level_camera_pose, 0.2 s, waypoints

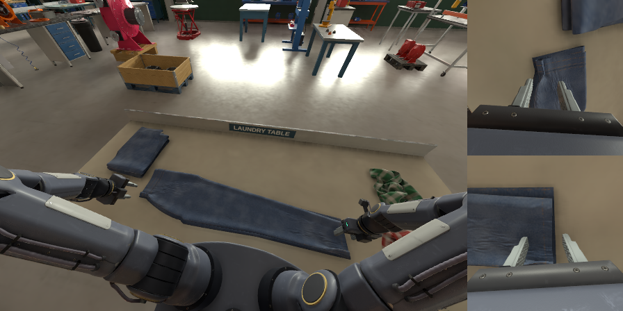R 475 723 182, -7 100 1, 98 7 -20, 60. L -468 639 346, 8 91 41, 43 -41 81, 44. Base. Head 11 49. Camera 1582, 0 75 66, 100 0 0
R619681296493600501598507480060 L383660336508591541543459581044 B500500500 E500500

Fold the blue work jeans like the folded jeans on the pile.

R619683296
